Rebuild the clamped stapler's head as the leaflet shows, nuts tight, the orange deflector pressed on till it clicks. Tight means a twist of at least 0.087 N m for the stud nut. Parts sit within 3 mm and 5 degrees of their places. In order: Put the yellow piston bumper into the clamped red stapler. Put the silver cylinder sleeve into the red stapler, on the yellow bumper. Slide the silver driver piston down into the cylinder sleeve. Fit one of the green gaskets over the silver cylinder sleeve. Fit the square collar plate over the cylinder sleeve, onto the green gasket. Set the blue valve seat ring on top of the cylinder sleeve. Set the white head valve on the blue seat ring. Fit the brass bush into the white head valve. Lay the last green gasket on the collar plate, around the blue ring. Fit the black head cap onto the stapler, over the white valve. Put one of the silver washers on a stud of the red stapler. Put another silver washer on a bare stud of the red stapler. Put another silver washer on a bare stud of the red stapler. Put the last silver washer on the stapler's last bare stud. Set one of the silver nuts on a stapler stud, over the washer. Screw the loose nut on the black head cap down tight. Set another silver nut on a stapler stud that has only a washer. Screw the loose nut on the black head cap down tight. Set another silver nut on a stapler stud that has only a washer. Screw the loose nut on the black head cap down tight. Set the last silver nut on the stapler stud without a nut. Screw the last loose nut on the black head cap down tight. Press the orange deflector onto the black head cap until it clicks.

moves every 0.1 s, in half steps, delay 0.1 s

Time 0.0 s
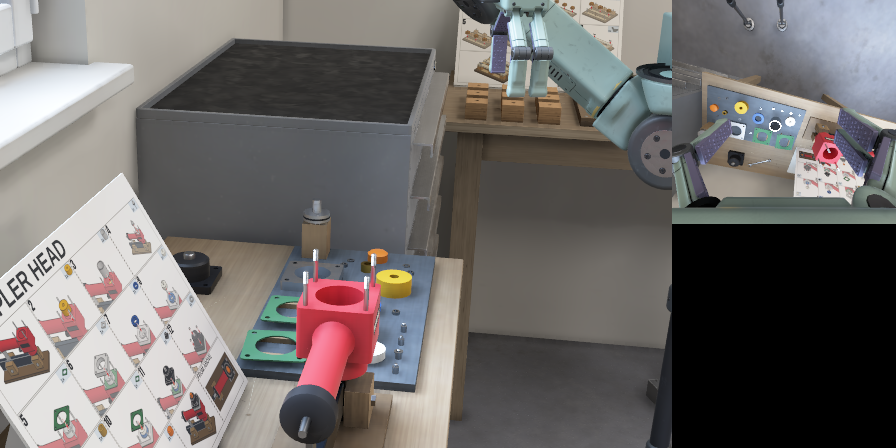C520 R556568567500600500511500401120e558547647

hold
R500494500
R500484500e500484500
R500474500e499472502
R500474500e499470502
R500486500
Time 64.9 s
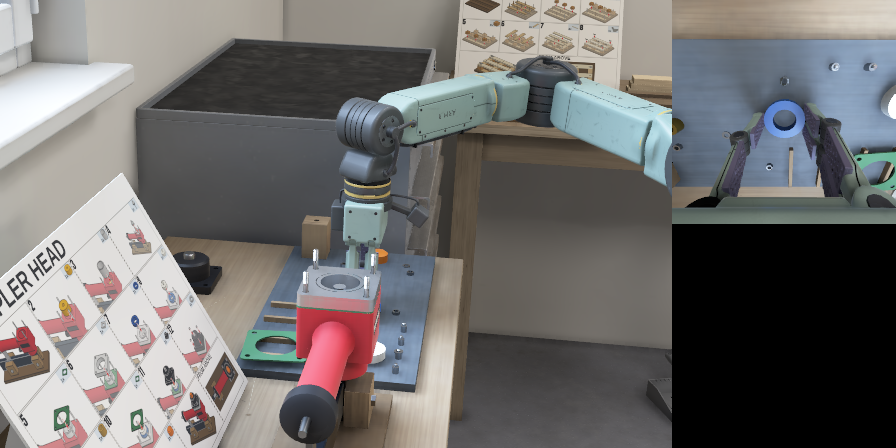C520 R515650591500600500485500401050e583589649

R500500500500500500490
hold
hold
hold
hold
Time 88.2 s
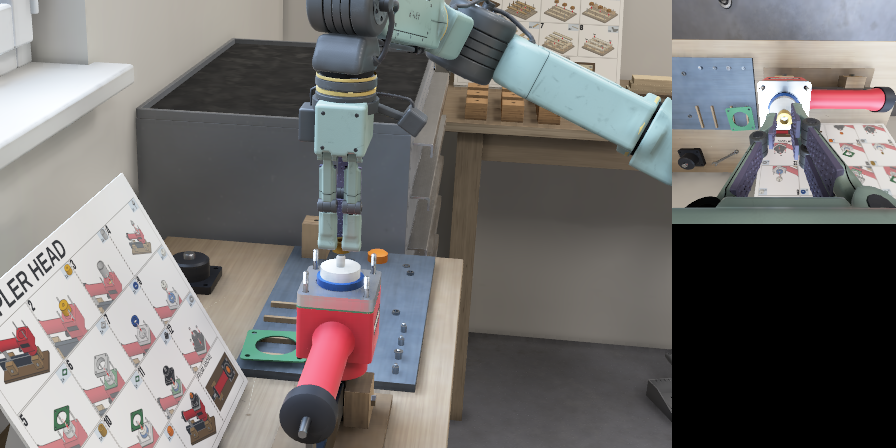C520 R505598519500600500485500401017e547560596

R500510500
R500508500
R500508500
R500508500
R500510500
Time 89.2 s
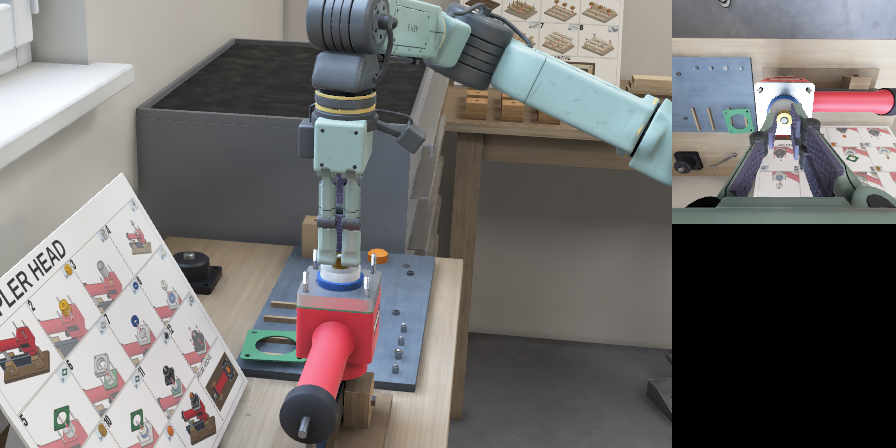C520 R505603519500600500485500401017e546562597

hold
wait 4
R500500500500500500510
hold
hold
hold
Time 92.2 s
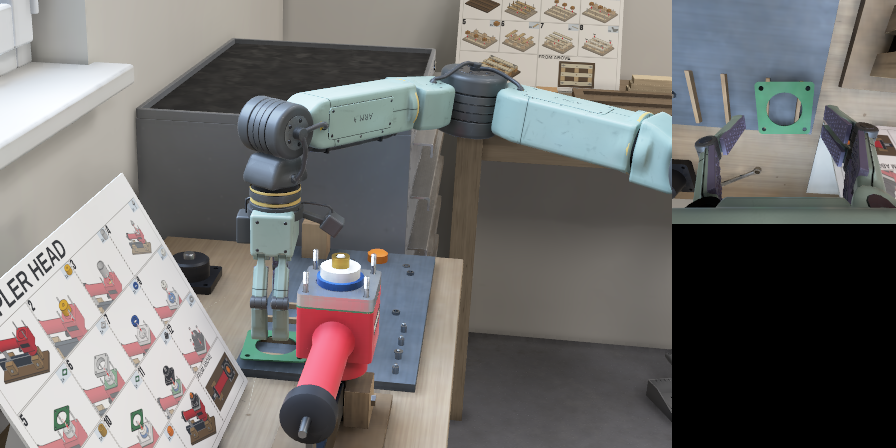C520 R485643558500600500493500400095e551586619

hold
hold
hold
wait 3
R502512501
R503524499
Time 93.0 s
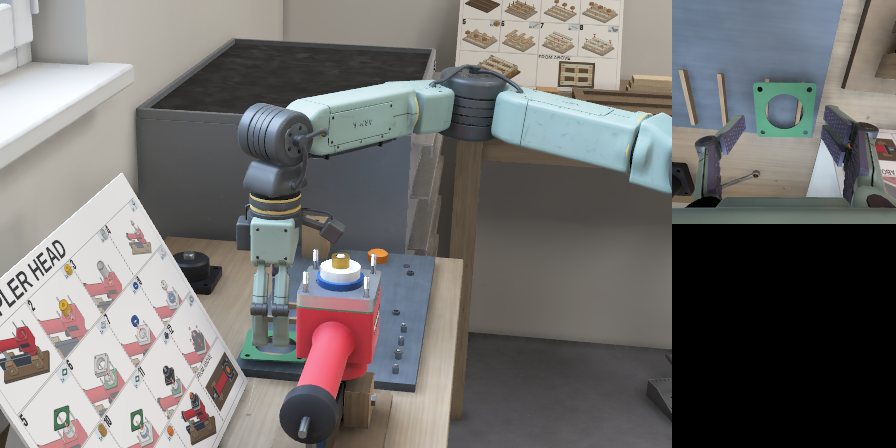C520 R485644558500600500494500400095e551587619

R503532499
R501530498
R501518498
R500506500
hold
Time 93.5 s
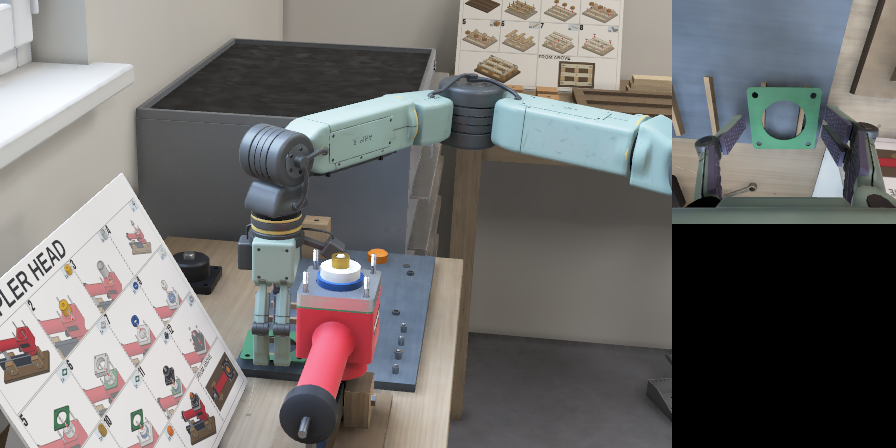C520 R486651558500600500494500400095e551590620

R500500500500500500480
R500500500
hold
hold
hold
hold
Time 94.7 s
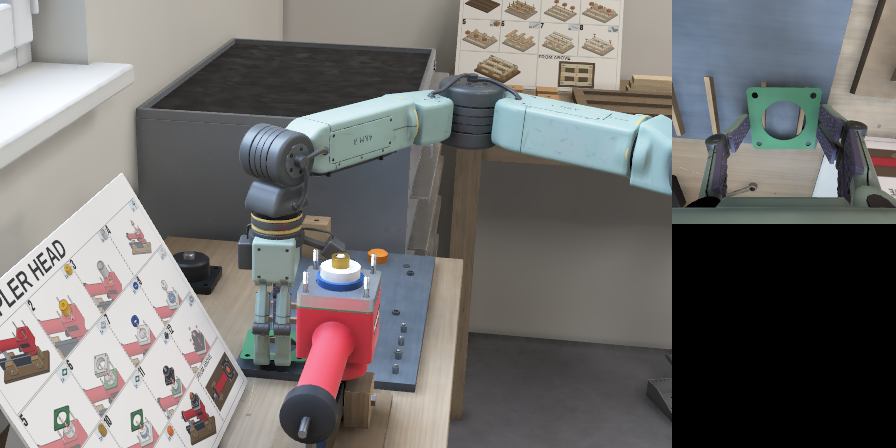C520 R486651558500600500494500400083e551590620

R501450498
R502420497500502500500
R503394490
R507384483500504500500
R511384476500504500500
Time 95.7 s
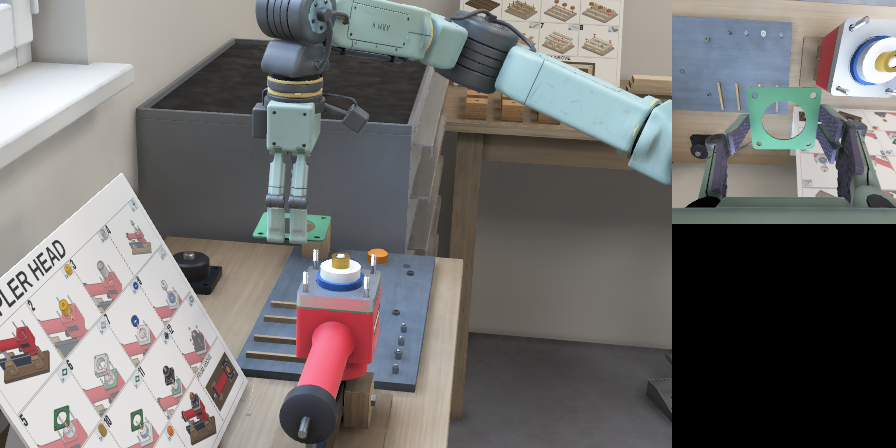C520 R492603545500600500488500401083e551566611

R549454404500504500500
R550486402
R543518414500502500500
R532538437
R518542464498502499500
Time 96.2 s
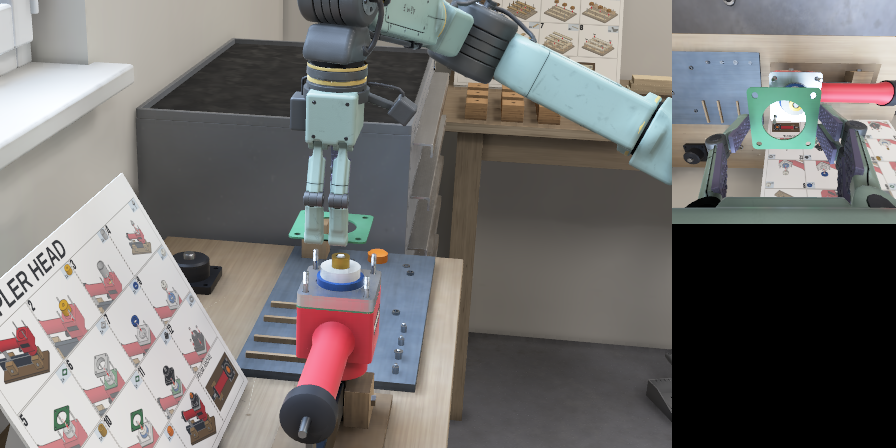C520 R503598522499600501485501401083e548560598

R508532486
R501518498
hold
hold
hold
hold
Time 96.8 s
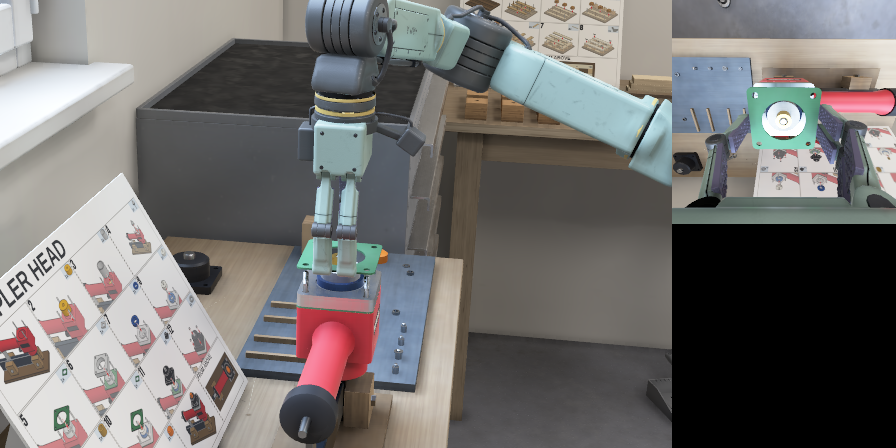C520 R505603519500600500485500401083e546563597

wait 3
R500502500500498500500
R500506500
R500510500
R500510500
R500510500
R500510500
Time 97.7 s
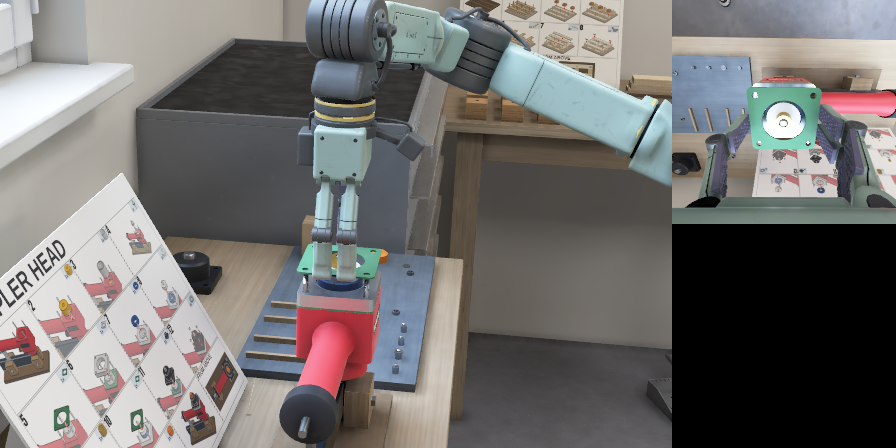C520 R505605519500600500486500401083e546564597

R500512500
R500512500
R500510500
R500510500
R500510500
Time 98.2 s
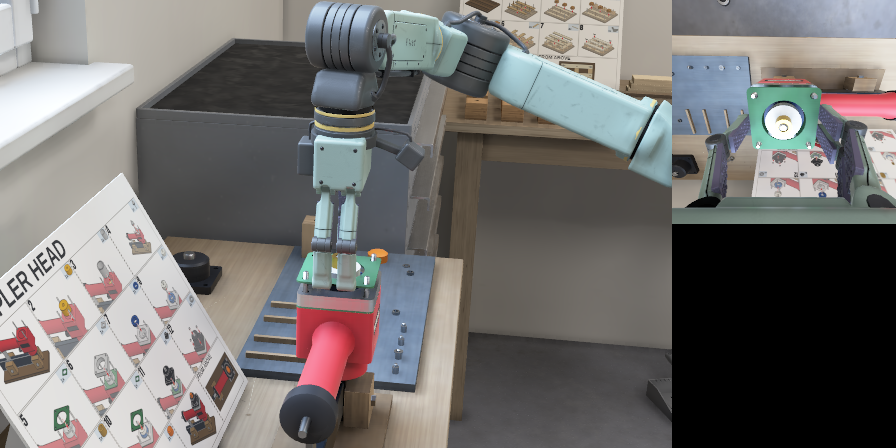C520 R505608519500600500486500401083e546565597

R500510500
R500510500
R500510500
R500510500
R500508500
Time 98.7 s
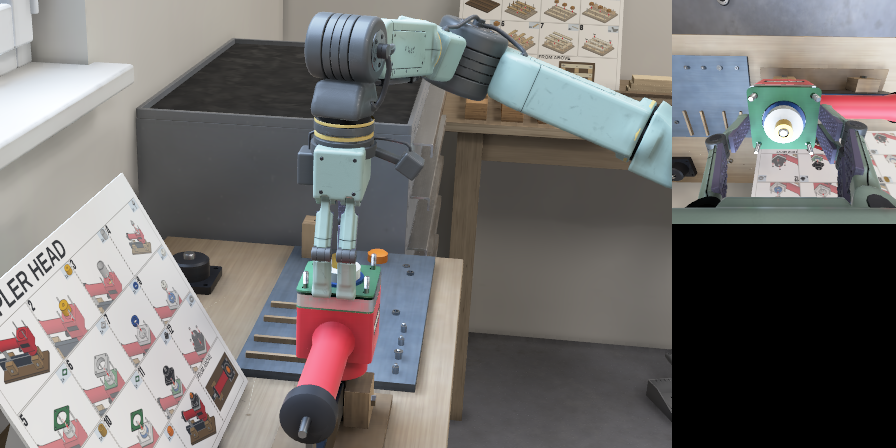C520 R505610519500600500486500401083e545566598

hold
R500500500
hold
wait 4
R500500500500500500510
R500500500500500500508
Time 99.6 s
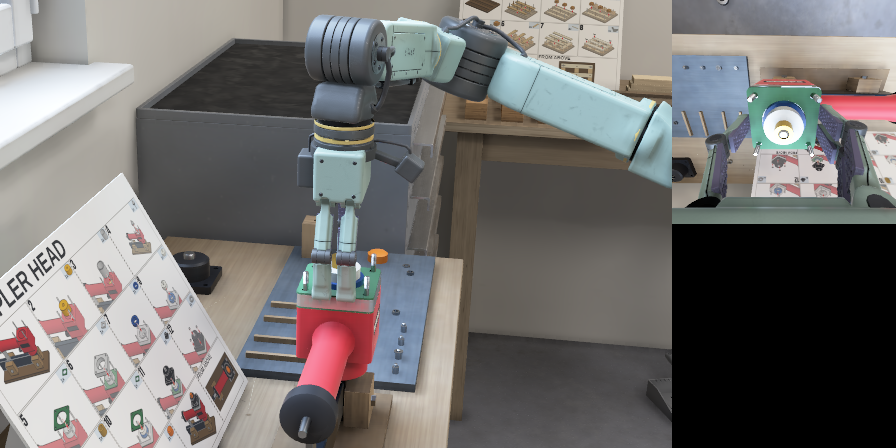C520 R505611519500600500486500401083e545566598

hold
hold
hold
hold
R500488500
R500472500
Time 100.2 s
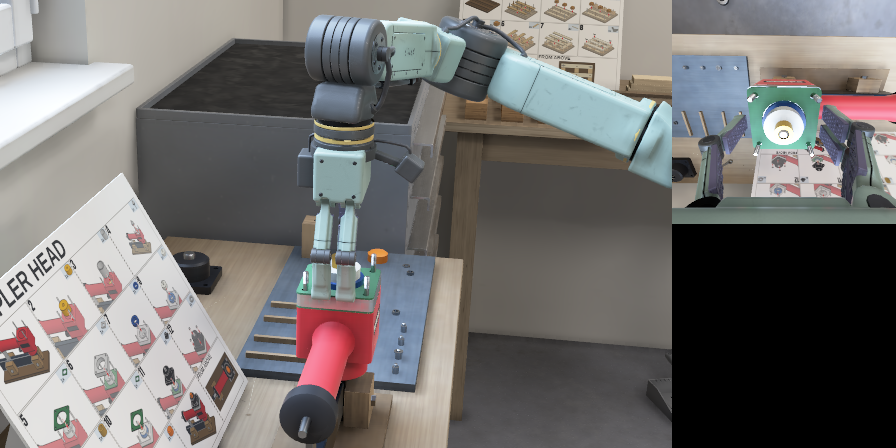C520 R505611519500600500486500401092e545566598

R501450498
R500438500
R500444500
R500462500
R500482500
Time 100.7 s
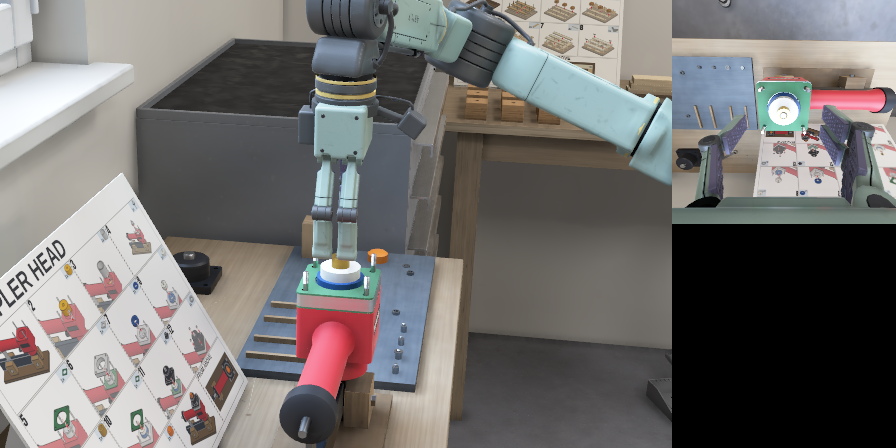C520 R505598519500600500486500401091e546561596

hold
hold
B501500500
B509499500
B524498500
B540497500
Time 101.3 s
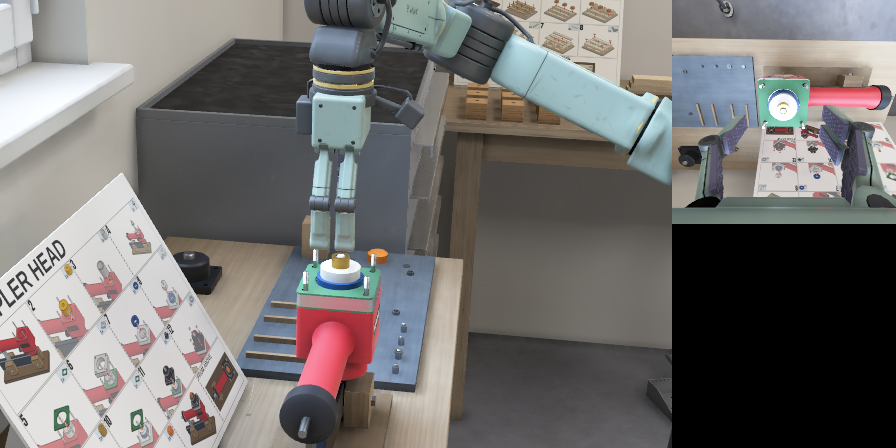C520 R503596519500600500486500401092e546560595

B551496500
B552496500
B548496500
B537497500
B521499500
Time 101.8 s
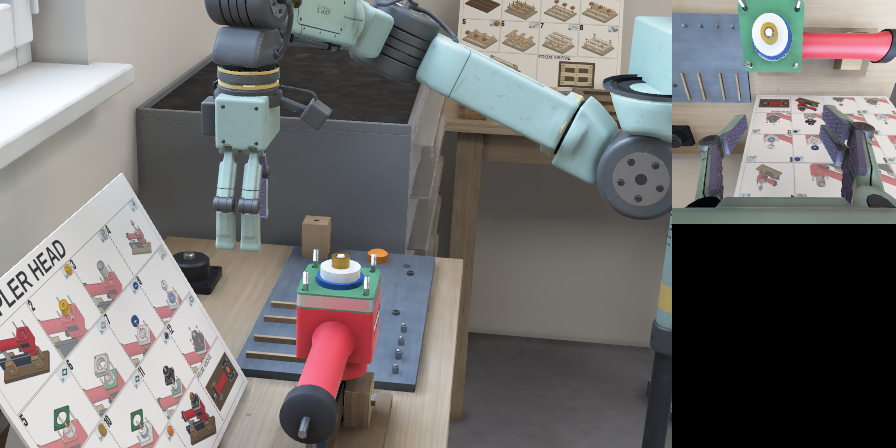C520 R478597518500600500486500401092e522560594

hold
hold
hold
hold
hold
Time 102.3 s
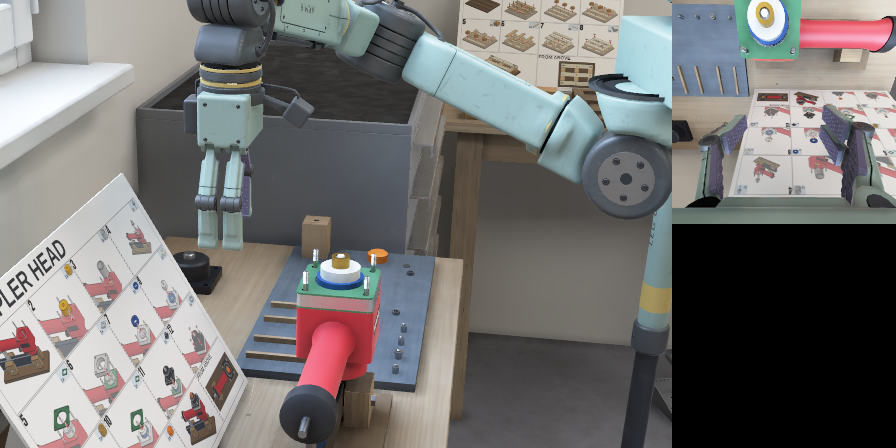C520 R475597518500600500486500401091e517560594

hold
hold
hold
R497500512500500500507
R492502530500502500500
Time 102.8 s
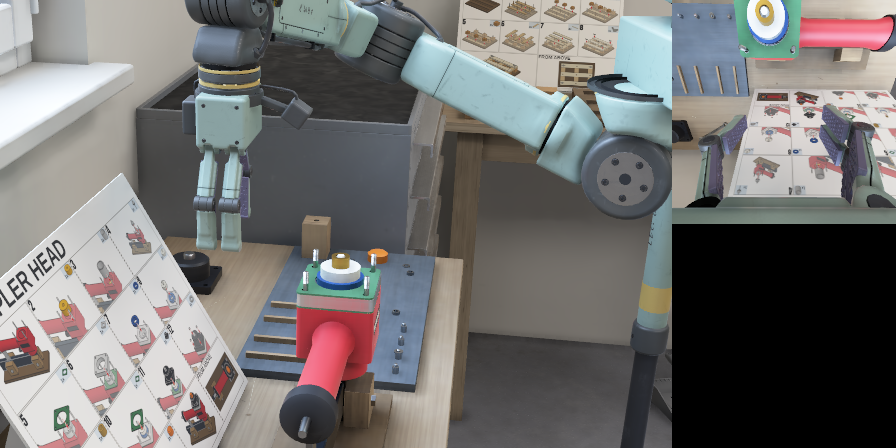C520 R475597518500600500486500401092e517560594

R485506558500506500500
R479510580500514500500
R475516599500524500500
R474520610500534500500
R472526609500542500500
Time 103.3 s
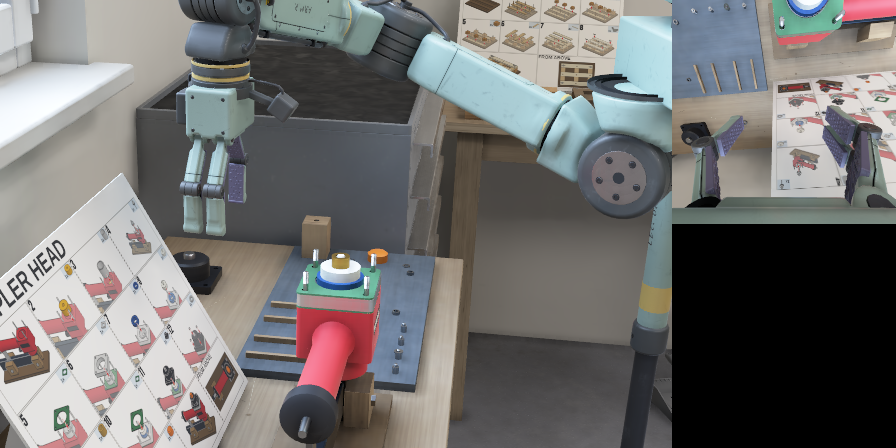C520 R470599537500600500473500404099e521562606

R473528607500548500500
R474530601501552498500
R476530597501554498500
R476532593500556500500
R476534593500556500500
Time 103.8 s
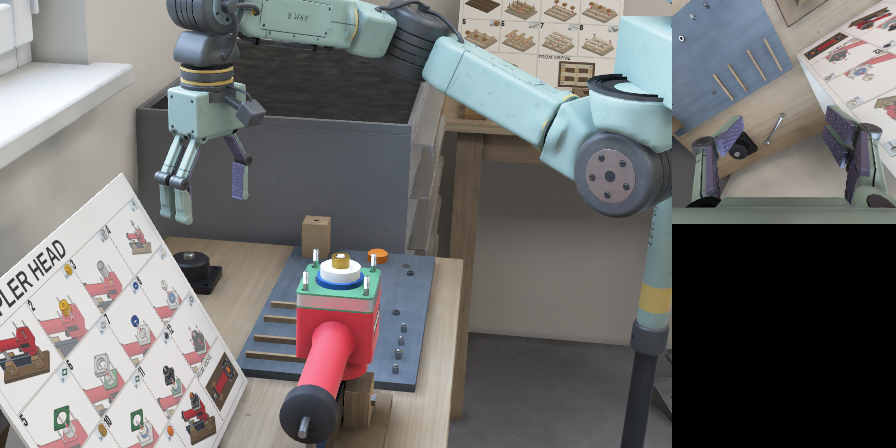C520 R464607564500600500434500425099e529565621

R476534593502556501500
R476536593502558501500
R477538588500556500500
R476542593500556500500
R476546593500552500500
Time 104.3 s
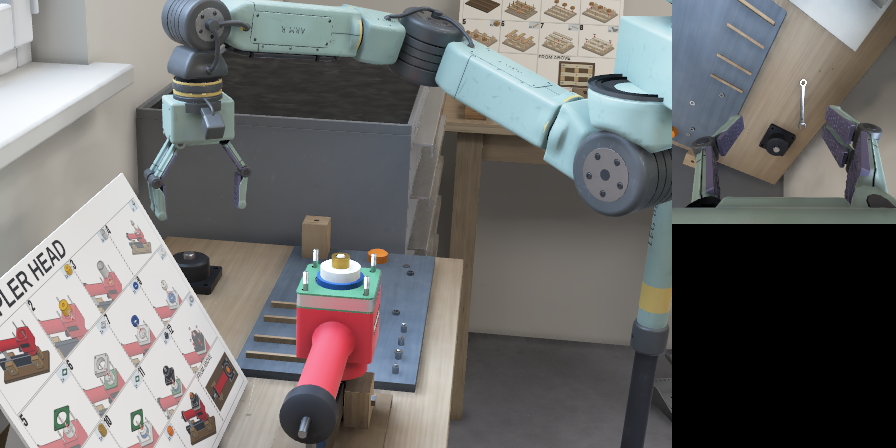C520 R458616588500600500405500468099e535569630

R476548593502548501500
R476554597502546501500
R475558594500538500500
R479562585500528500500
R482564571502518501500
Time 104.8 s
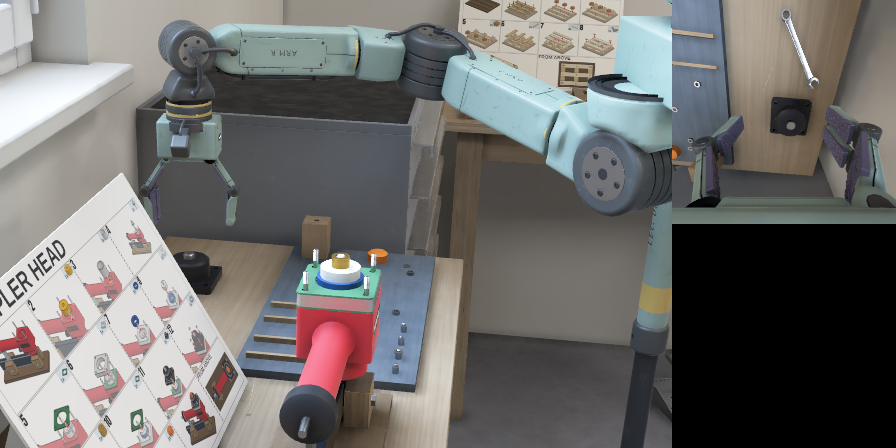C520 R452630612501600499400501508099e538575636

R488552544502510501500
R494538522
R499518506
R499506502
hold
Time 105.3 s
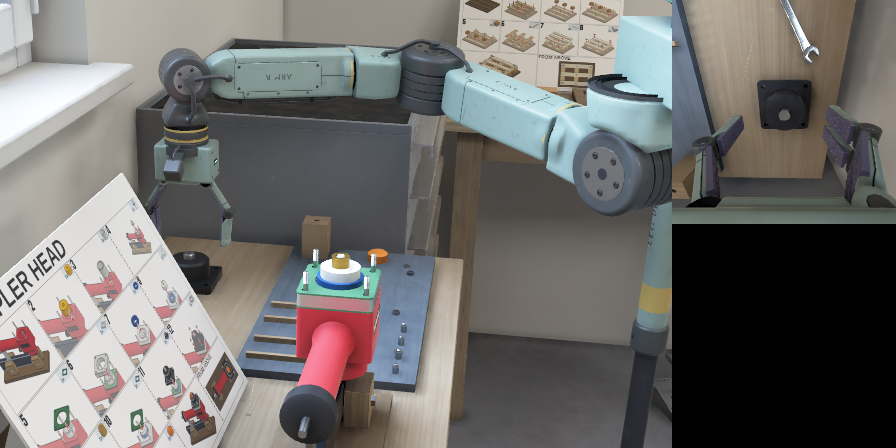C520 R450640621501600500401501514099e538581637

hold
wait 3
R501510498
R501522498
R501536498
R498542499
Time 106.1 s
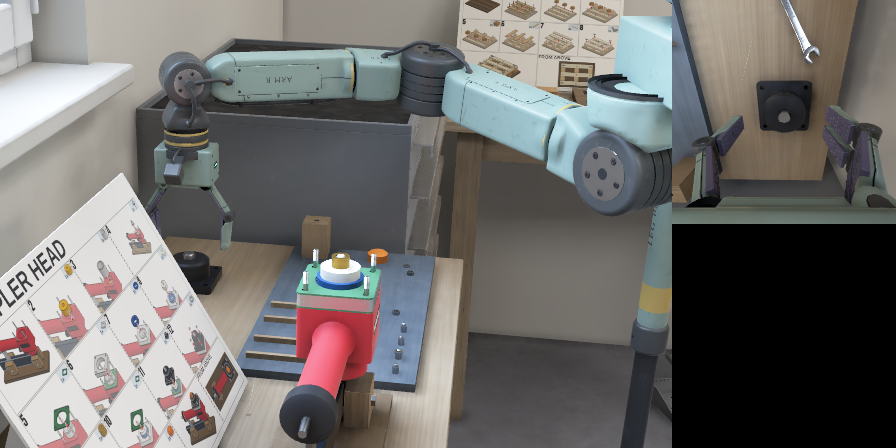C520 R450642620500600500401500514099e538582637

R501546498
R501540498
R500532500
R500526500
hold
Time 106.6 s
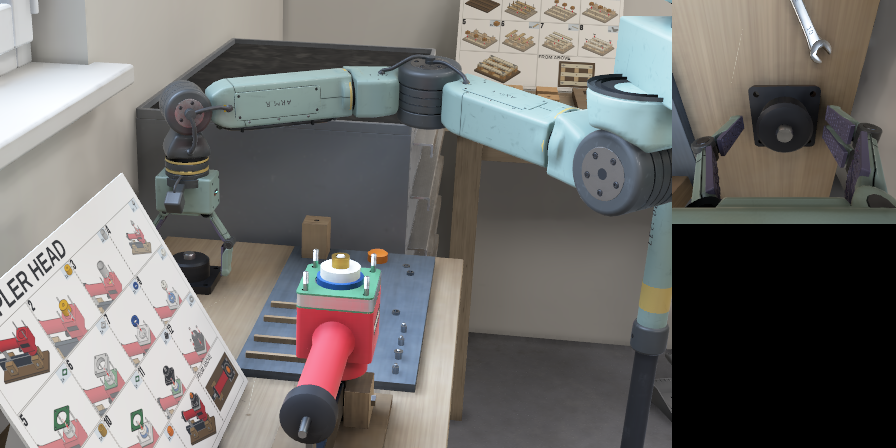C520 R450653620501600500401501514099e538587638

R500504500
hold
R500500500500498500477
hold
hold
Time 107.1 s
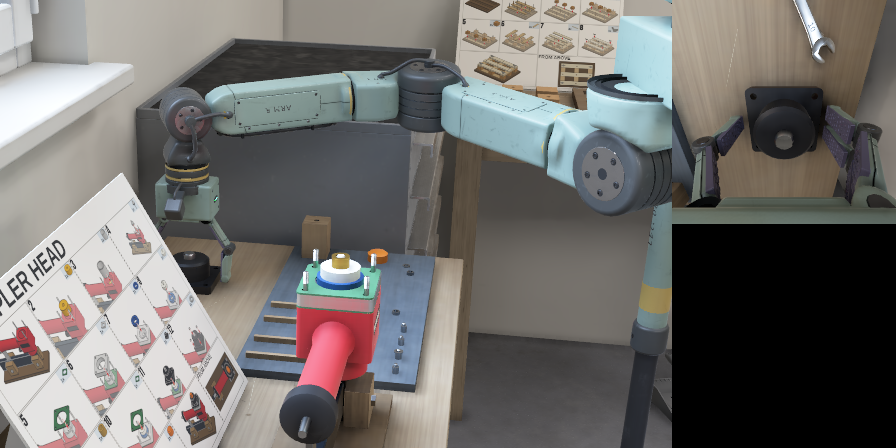C520 R450655620500600500401500513098e538588638

hold
hold
hold
hold
hold
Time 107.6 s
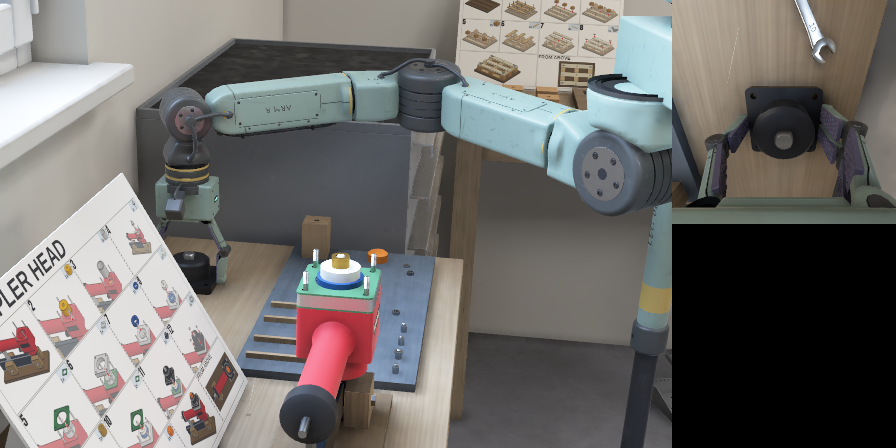C520 R450654620500600500401500513084e538588638

hold
hold
R500488500
R502472497
R506446485499498502500
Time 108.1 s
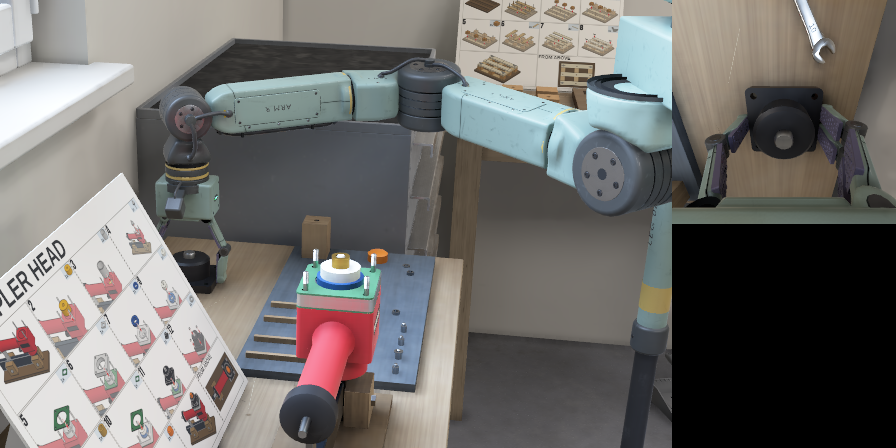C520 R450653620501600500401500513084e538588638

R515426470499494502500
R529416450500486500500
R538416434501478498500
R542420423501470498500
R545426418498464499500
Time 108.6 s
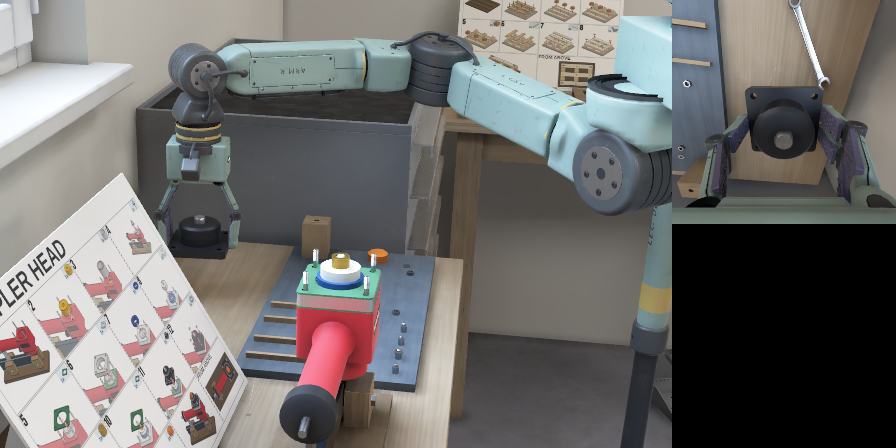C520 R456634608499600501400499501084e541578639

R545436418498460499500
R544440419498458499500
R544444419499454497500
R545446418501452498500
R544452419501452498500
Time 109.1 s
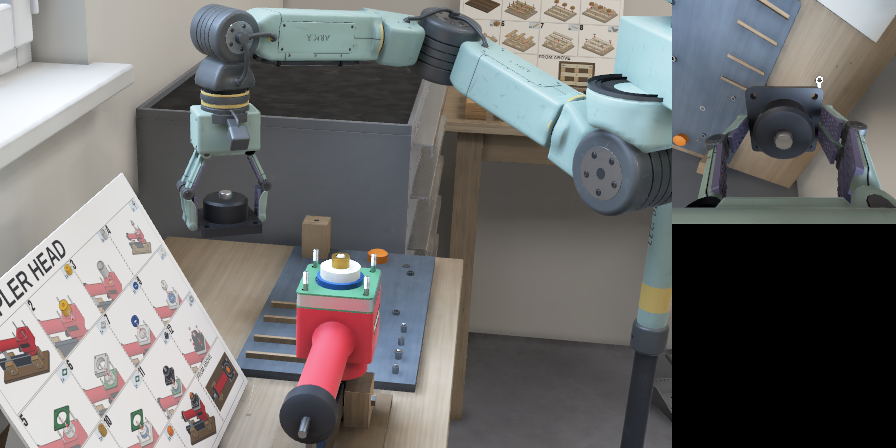C520 R468618587500600500407500464084e543570637

R545452415498450499500
R544456419498450499500
R546456416498450499500
R546458416500450500500
R547460414500452500500
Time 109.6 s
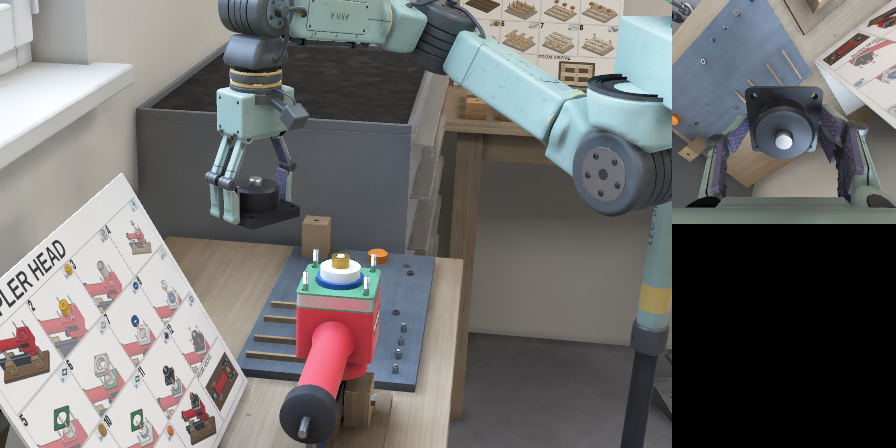C520 R479607566500600500431500428084e539565632

R548464412500454500500
R549466411499456497500
R551468407499456497500
R552470406500462500500
R555478400500468500500
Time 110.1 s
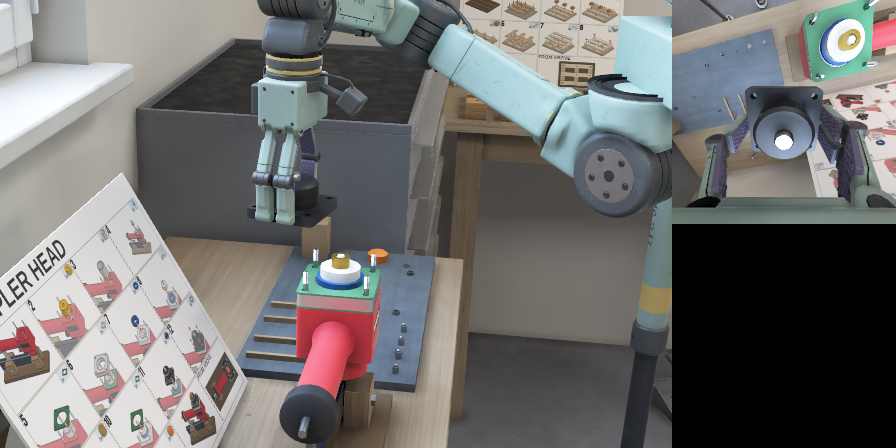C520 R492598542500600500466500406084e532560622

R554488399498472499500e470478436
R549508411498478499500e471488442
R537524431500488500500e477500456
R522530457e484508477
R510528483e491510492
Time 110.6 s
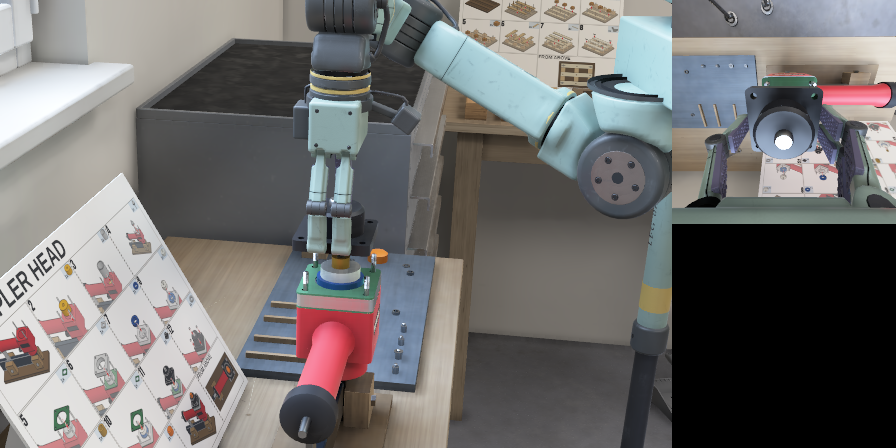C520 R504599520500600501485501401084e524557607

R502516497498500499500e498506503
R500506500e499504502
hold
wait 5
R502502501
R502504501
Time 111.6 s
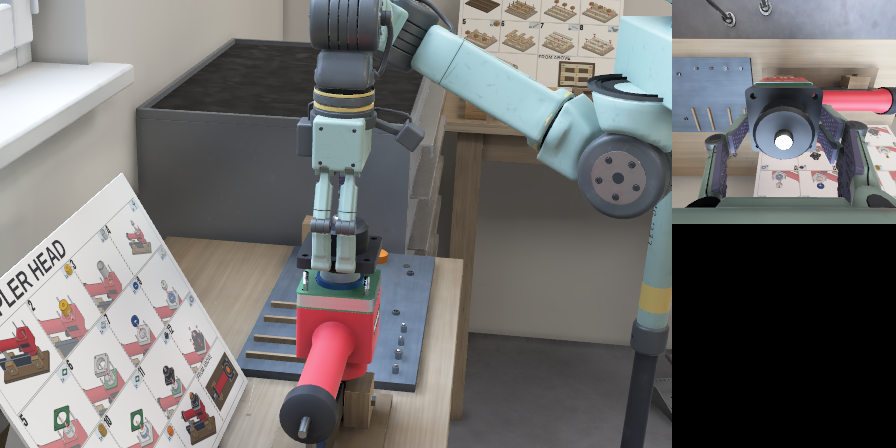C520 R504602519500600500485500401084e522558606

R500508500
R500510500
R500510500
R500510500
R500510500
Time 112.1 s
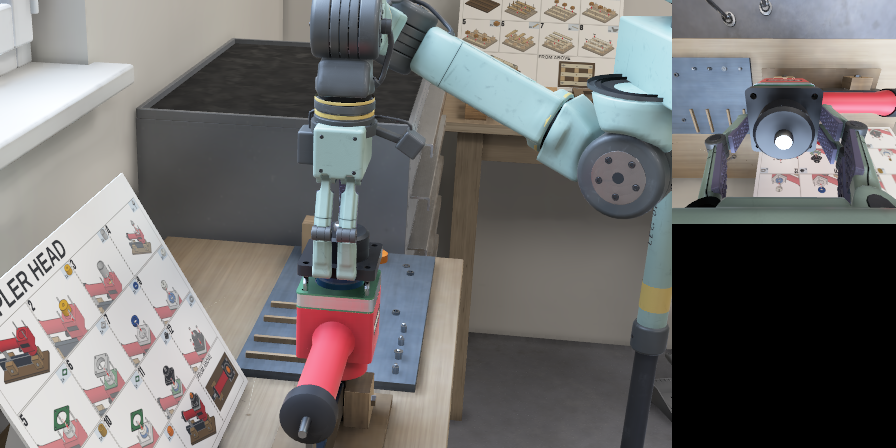C520 R505605519500600500485500401084e522559606

R500510500
R500508500
R500508500
R500510500
R500510500
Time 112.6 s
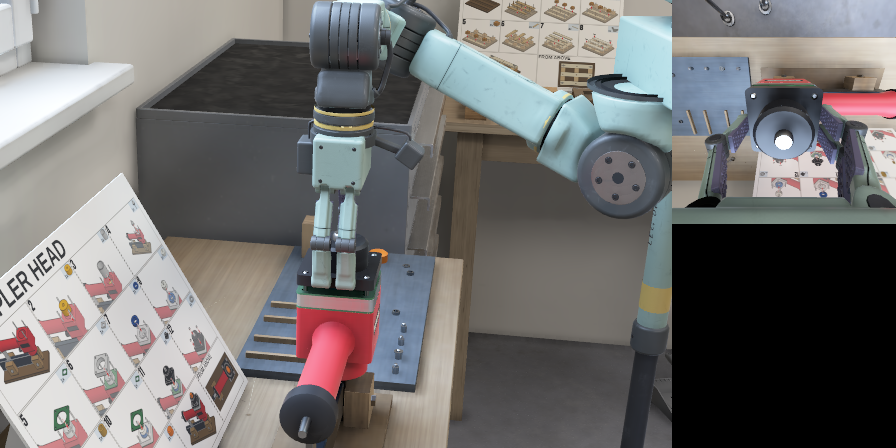C520 R505607519500600500485500401084e522560606

R500510500
R500508500
hold
R500498500
hold
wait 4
